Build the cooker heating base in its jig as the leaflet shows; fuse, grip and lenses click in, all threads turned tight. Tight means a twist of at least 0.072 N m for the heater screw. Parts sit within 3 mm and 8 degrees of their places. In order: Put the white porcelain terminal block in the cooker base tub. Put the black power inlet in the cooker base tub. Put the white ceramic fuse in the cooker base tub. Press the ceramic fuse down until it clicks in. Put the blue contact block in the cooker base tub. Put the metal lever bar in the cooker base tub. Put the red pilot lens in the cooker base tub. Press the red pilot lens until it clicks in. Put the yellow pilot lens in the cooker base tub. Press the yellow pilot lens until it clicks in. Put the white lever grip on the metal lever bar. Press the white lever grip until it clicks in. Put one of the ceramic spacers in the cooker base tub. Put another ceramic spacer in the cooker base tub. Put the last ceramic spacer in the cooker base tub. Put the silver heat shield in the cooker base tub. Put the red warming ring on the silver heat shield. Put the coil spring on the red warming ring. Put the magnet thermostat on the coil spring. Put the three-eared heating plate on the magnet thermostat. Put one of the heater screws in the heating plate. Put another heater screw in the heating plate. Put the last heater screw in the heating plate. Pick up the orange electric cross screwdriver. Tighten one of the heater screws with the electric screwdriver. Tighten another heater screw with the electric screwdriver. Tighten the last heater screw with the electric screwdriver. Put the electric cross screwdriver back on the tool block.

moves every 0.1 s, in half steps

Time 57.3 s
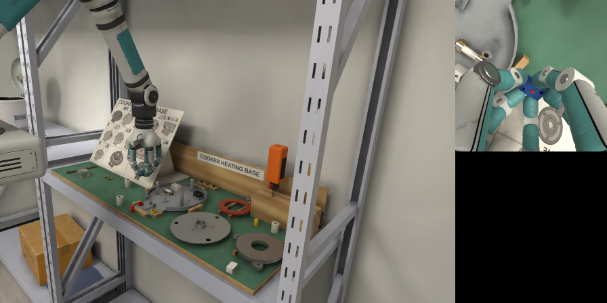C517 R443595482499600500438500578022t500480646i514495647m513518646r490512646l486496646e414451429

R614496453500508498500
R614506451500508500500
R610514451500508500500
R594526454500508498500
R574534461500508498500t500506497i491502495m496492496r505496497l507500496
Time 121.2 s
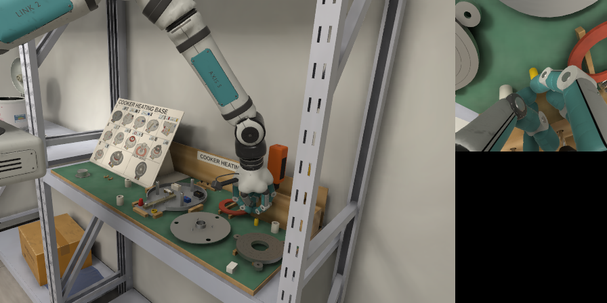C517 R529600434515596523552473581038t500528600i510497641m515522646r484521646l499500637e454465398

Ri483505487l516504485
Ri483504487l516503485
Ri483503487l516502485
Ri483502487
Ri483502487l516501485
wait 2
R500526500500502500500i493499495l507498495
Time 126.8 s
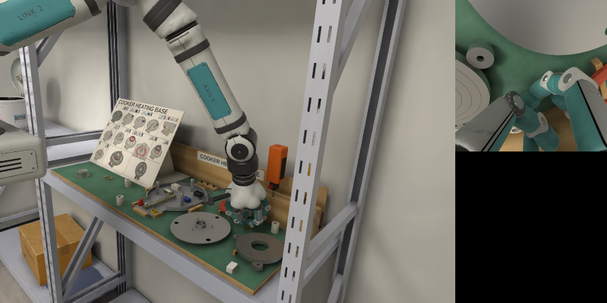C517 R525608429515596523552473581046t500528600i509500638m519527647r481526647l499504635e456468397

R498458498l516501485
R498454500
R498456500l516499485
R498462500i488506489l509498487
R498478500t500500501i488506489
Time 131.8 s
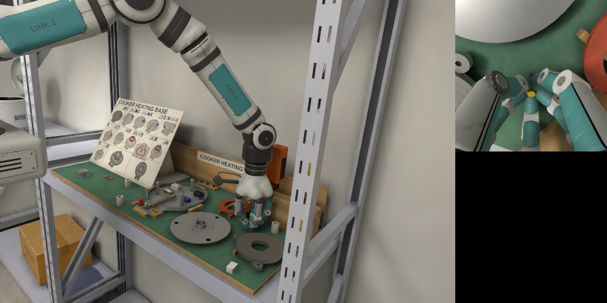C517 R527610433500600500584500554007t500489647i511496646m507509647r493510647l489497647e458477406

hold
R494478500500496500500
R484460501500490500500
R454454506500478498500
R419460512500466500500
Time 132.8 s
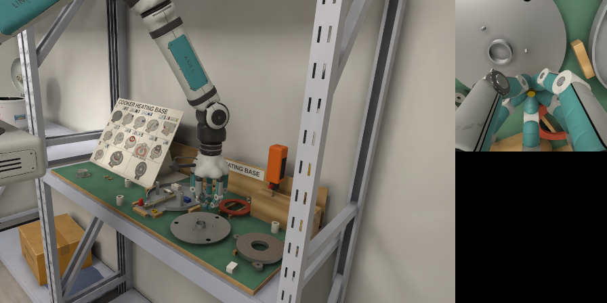C517 R494600439500600500552500585007t500489647i511496646m507510647r493510647l489497647e441456408

R389504517500462502500
R391506517500462500500
R395508515500464500500
R407510512500466502500
R424512509500470502500
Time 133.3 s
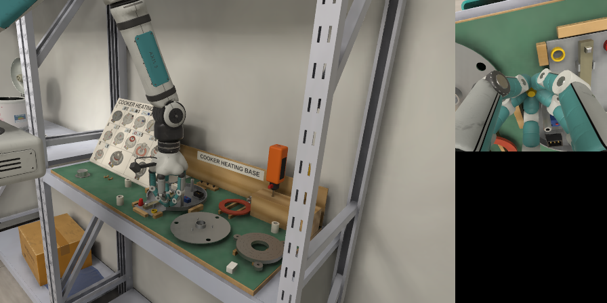C517 R466602444500600500520500598007t500489647i511496646m507510647r493510647l489497647e429449413

R444514508500474500500
R464514504502480500500
R482508501502488502500
Rl510501495
hold
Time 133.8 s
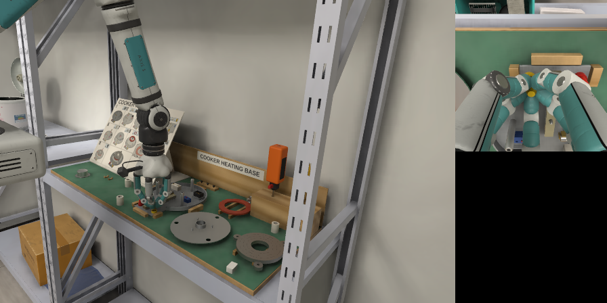C517 R457605445500600500505500600007t500489647i511496646m507510647r493510647l489497647e427449416

hold
hold
hold
R502498496
hold
hold
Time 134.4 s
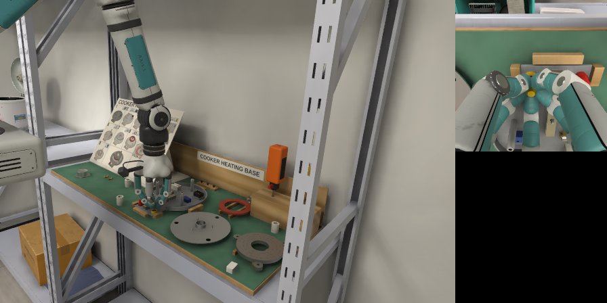C517 R458605445500600500505500600007t500489647i511496646m507510647r493510647l489496647e427449416

hold
R500500496498500500500
R500502496
R500504498
R500504498
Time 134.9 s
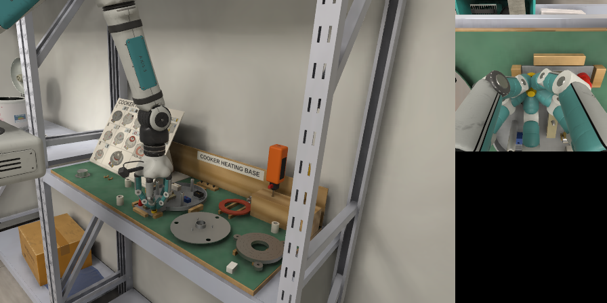C517 R458605445500600499505501600007t500489647i511496646m507510647r493510647l489496647e427450417

R500504498
R498506496
R498506496t500508496m494492495l510502494
R500506498
hold
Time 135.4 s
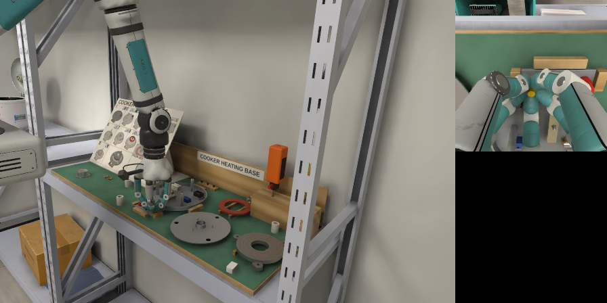C517 R458607445500600499505501600007t500489647i511496646m507510647r493510647l489496647e428451417

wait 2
Rt500506497i494503496m496494496r504493496l507502496
Rt500502499i498501499m498498499r501498499l502501499
Rt500499500i501500500m500501500r500501500l499500500
hold
Rt500499500i501500500m500501500r500500499
Ri501500500m501501500r499501500l499500500
Rt500497500i503499500m502502500r498502500l497499500
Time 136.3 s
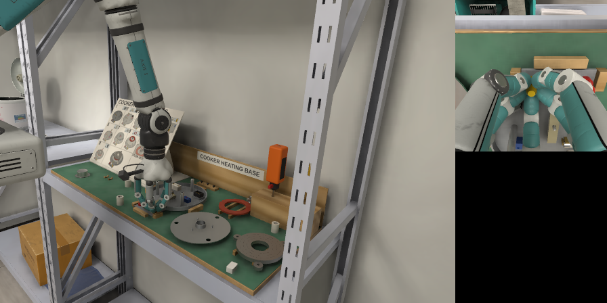C517 R458607445500600499505501600011t500487647i513496647m508511647r492511647l487496647e428451418

Rt500496500m502503500r498503500
Rm501502500r499502500
Ri500499500
Rt500500499
R500494498
R500490498i500501500r500499500
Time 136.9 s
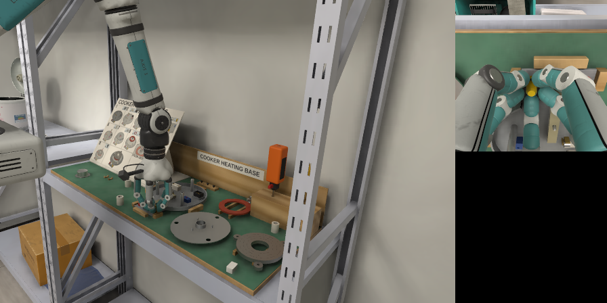C517 R458607445500600499505501600017t500484647i515494647m510514647r491514647l485495647e428451417

R498480498
R498474498m500499499
R500480496
R500488498
R500494498
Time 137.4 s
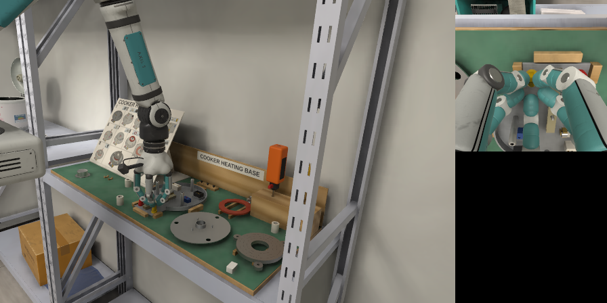C517 R458602445500600499505501600016t500484646i515495647m509513646r491513647l485495647e426448415

hold
hold
Rt500501500i498500500m499499500r502498500l502501500
R500500498502500500500t500505500i495501500m497497500r504495499l506502499
hold
Rt500505500i495502500m497496500r503495500l506501500
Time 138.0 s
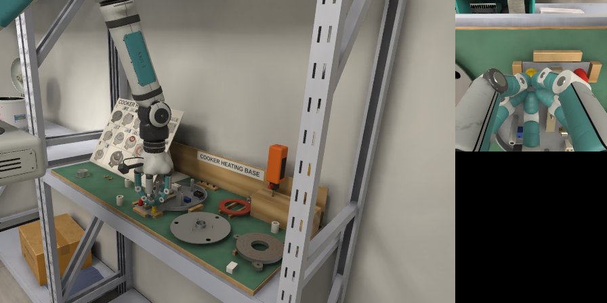C517 R458602445500600500505500600009t500487647i512496647m508510647r493510647l489496647e426448415

R498500498t500505500i494502500m497496500r503495500l505501500
Rt500505500i493502500m497495500r504494502l506502501
Rt500506499i492503501m495494501r504494501l508503501
Rt500504498i492503499m494492500r505493498l509503499
Rt500508496i488504495m494492494r508489494l511504494
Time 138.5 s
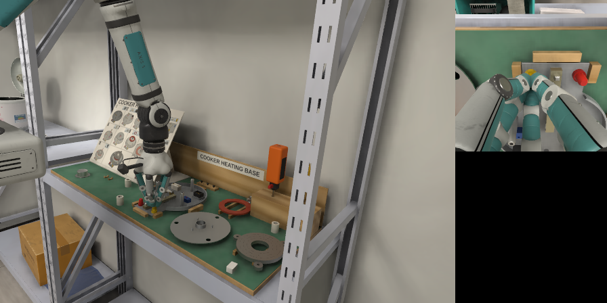C517 R458603445500600500505500600006t500489648i509497651m506509652r494508652l491497651e426448415

R500502498m494492492l511504494
R500508498
R500512498m495492494
R500512496l509503495
R498516496t500506496i490504495r508491494
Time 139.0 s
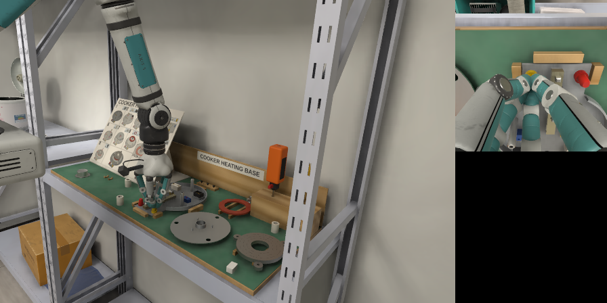C517 R458604445500600500505500600004t500490648i509498651m507509649r495507651l491498650e427449416

R498522496i491504495m494492495l508503495
R498524496t500508495i487505493m492489493r510488492l512504493
R498526496r510488493
R498528496t500509496i486505493
Rr509488493
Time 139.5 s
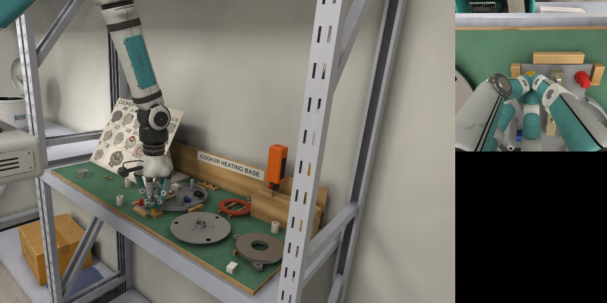C517 R458604445500600501505499600003t500490648i509497651m507509649r496507651l491497650e427449416

Rl513505494
hold
Ri486505493
Rm492490493l514504493
Rt500507497i489504495m494492495r506491495l511503495
R498518496t500502498i496501498m498497498r502497498l504501498
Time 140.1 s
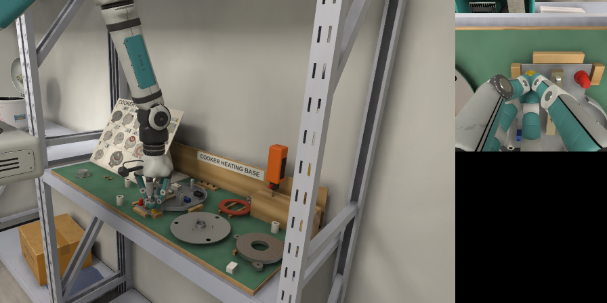C517 R458604445500600500505499600003t500490648i509497651m507508649r496506651l491497651e427449416

R498508496t500500499i500500499m500501500r500501500l500500499
R498496496t500500499i501500498r499501500l499500498
R498482494t500500499i501500498m500500499r498503499l499500498
R498468494i502500498m499500499r495506500l499500498
R500460496t500497499i503499497m500501498r496505496l498500497
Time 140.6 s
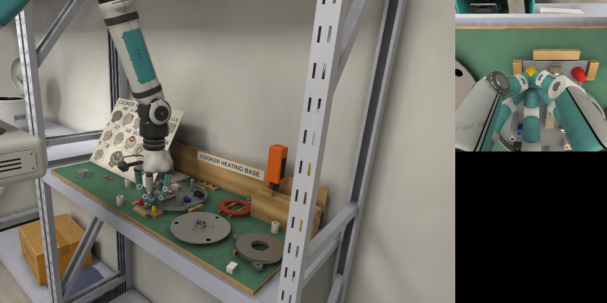C517 R458600445500600500505500600009t500488648i512497649m509511649r494509650l488496650e425447414

R500472498t500495499i505498497m501503498r495506497l496499497
Rt500492499i507497498m503505498r495507498l493498498
Rt500491500i508497499m504507499r494508499l492497499
Rt500495500i506498500l494498500
Rm502503500r497503500
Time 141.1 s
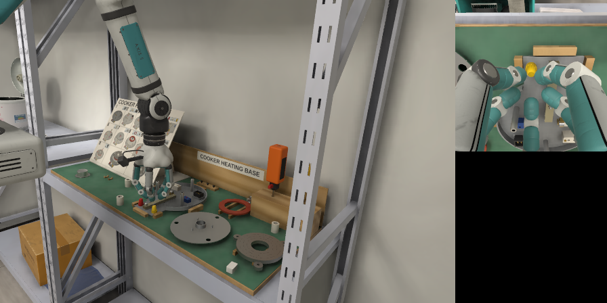C517 R458597445500600500505500600027t500478647i520493646m512517647r488517646l480493647e423445412

R502500492500504500500
R525502471500516500500t500498500i503499500m502502500r498502500l497499500
R550504448500530500500
R571506427500538500500t500498500
R582508416500538498500
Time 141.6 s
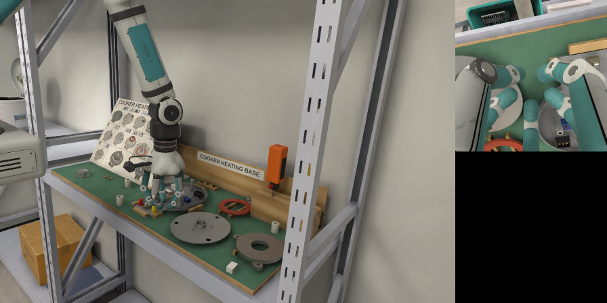C517 R469599433500600500527500596032t500476647i523492646m514519647r486519646l477492647e428446408

R586508412500536498500
R584508412500534500500
R586506412500534500500
R586506414498534498500
R586506414498532498500
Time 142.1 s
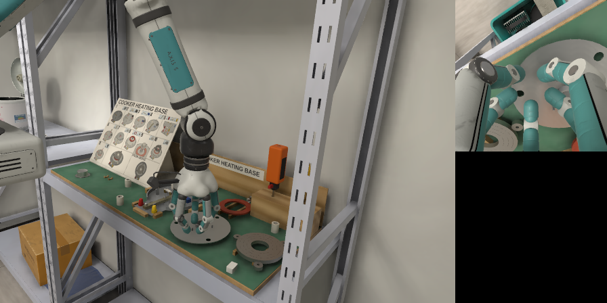C517 R492601409500600500556500583033t500476647i523492646m514519647r486520646l477492647e441450395

R584508416498532500500
R582506420500530498500
R575504425500528498500
R561502439498522500500
R546502456498516500500
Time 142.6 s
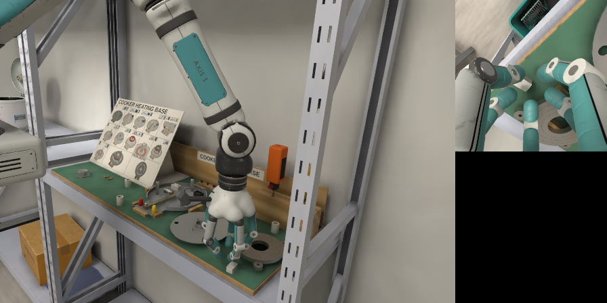C517 R512603389499600500575500566033t500476647i523492646m514519647r486520646l477492647e451458384

R525500479500510498500
hold
R496496500
hold
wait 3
R496498500
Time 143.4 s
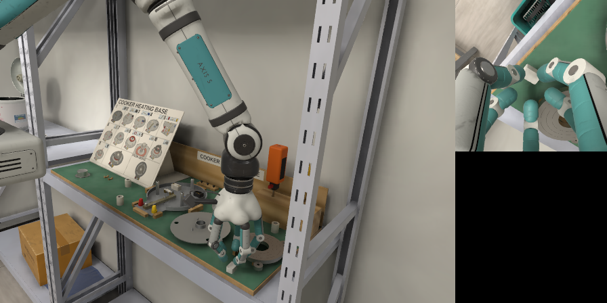C517 R514603388500600500577500564033t500476647i523492646m514519647r486520646l477492647e452459382

hold
R496498500
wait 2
R498510498498498500500
R500522498498496500500
R500528500
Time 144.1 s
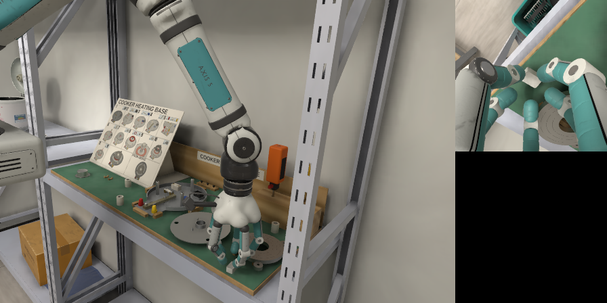C517 R514605388500600499576501565033t500476647i523492646m514519647r486520646l477492647e453461383

R500528500
R498522498
R496514498
R498506500
R498502500
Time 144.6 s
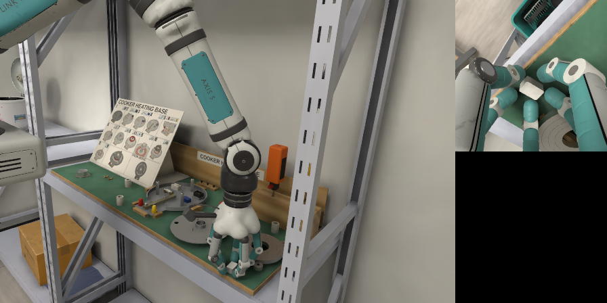C517 R514611388500600499576500565033t500476647i523492646m514519647r486520646l477492647e456464383

hold
hold
Rt500502500i499501500m499498500r501499500l502501500
Rt500505500i496502500m497496500r503496500l505502500
Rt500505500m497496500
Rt500505500i495501500m497496500r503496500l505502500
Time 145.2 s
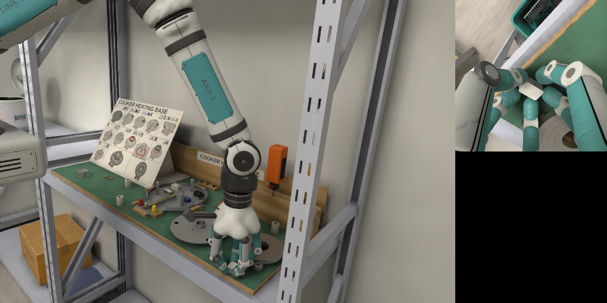C517 R514611388500600499576500565025t500480647i520494647m512517647r488517647l481494647e456464383

Rt500505500i495501500m497495500r503496500l505502500
Rt500500499i495501500m499499500r503496500l505502500
Ri495502500r503496500l501500499
Rt500500499i495502500r500500499
Ri497501500
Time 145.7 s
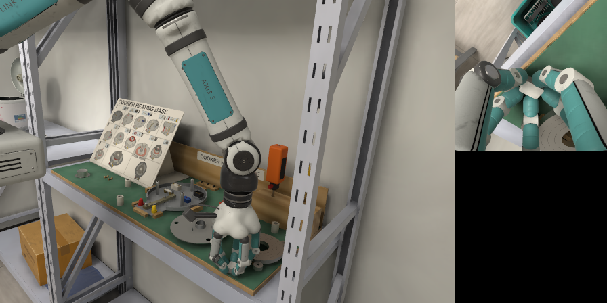C517 R514611388500600500576500565023t500480647i515495648m512516648r489514647l483495647e456464383

Rt500504499i496501497m495494497r504495497l507502498
Rt500507497i492503494m493490494r508491495l512503495
Rt500506497i493502495m494491495r507492496l510503496
Rt500504497i494502496m495493496r504495497l507502497
Rr504496498
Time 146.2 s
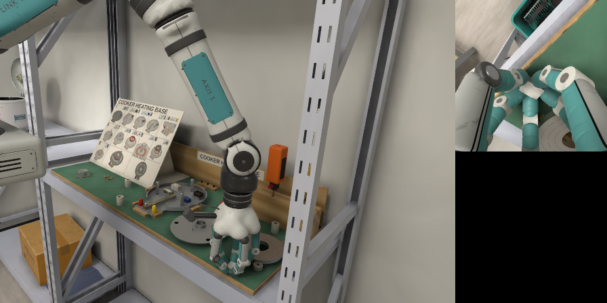C517 R514611388500600500576500565019t500481646i515495646m511515647r491511646l485496647e456464383

Rt500505498l506501497
Ri493503497
Rr505496497l507501497
Ri493503496
Ri492503496m495493496l507501496
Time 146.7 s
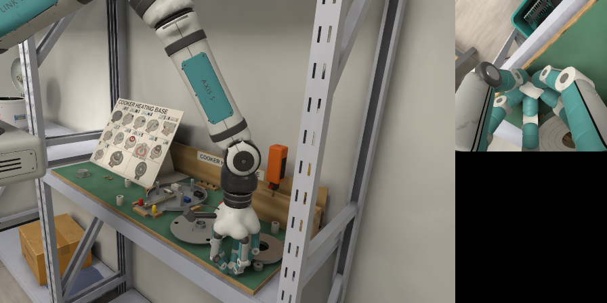C517 R514611388500600500576500565019t500481647i514495646m511515647r490512647l485496647e456464383

R496494500500498500500t500506497r506495496l508501496
R492478504500492500500
R485460511500484500500
R460454534500470500500i491503495m494492495
R433460559500456500500
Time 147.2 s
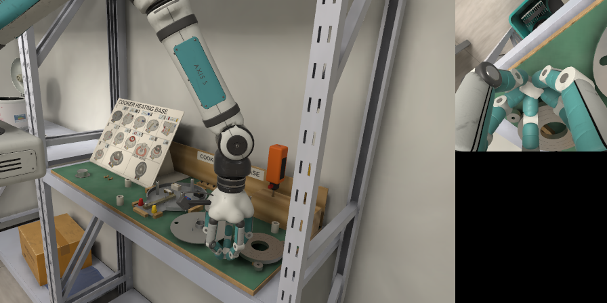C517 R509603393500600499563501577019t500481646i514495646m511515647r491512646l485496647e451459385

R419470574500448500500l508501496
R414480578502448500500
R412488578502450500500t500507497i490503495m494491495r506495496l509501496
R413490576500452500500
R413494576500452500500
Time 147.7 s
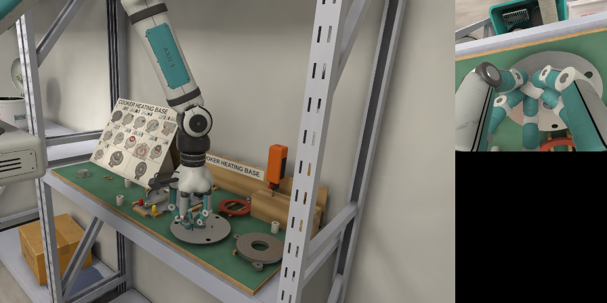C517 R486599415501600499521501598019t500481647i514495647m511515647r491512646l486496647e439449396

R414496578500452502500
R414500578502454502500
R414500578502454502500
R415502576502452500500
R417504574500450500500
